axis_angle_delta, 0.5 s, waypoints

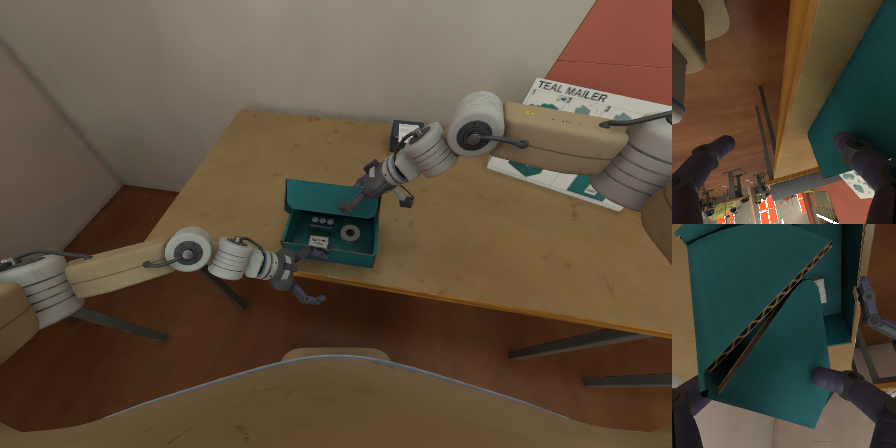R 479 -29 186, 27 55 -79, -87 48 4, 43, tips 0 -30 130, 0 29 131. L 331 36 47, 12 -72 -69, 97 -6 23, 89, tips 0 53 146, 0 -52 147. Base. Head 0 55. Camera 90 0 632, 57 0 -82, 0 -100 0

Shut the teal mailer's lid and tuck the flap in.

right position: -1.3 0.3 -1.2; rotation: -0.75 -0.50 0.43 7.8; gripper: 2.8; thumb: 0.0 0.2 0.0; index: 0.0 -0.3 0.0
left position: 0.0 0.0 0.0; thumb: 0.0 0.0 0.0; index: 0.0 0.0 0.0
base: 0.0 0.0 0.0
